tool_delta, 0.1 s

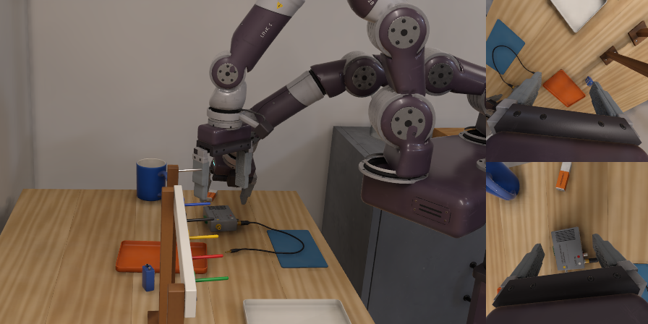R -12 581 1461, -20 90 39, 96 10 26, 94. L -13 436 1147, 0 100 0, -73 0 -68, 94. Camera 652, 2 32 95, 100 -6 0

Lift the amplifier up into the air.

R500500516500500500495 L500500500500500500500
